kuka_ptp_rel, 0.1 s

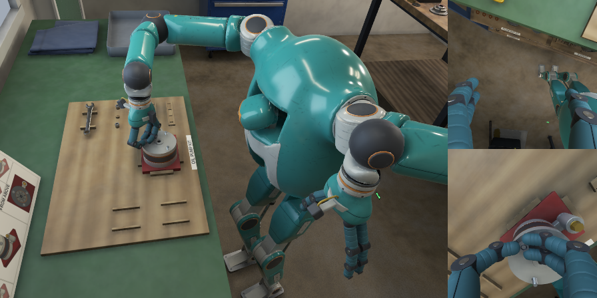R joints 82 57 -62 110 87 -93 -146, 437 -151 87, 0 1 -100, -81 -59 0, 3, tips 0 -12 129, 12 8 131, -12 8 131. L joints 95 129 -61 134 -57 96 -59, 233 399 265, 1 0 -100, 0 -100 0, 126, tips 0 75 145, 12 -74 147, -12 -74 147. Torso joints 470. Base. Camera 602 619 822, -36 -62 -69, -90 43 7

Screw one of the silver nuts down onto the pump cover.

R: PTP_REL {A1 -0.12, A2 -0.06, A3 0.17, A4 -0.15, A5 -0.17, A6 -0.10, A7 11.09}
R: GRIP(0.0)
R: SET_index({index_x 0.0, index_y -1.2, index_z -0.5})
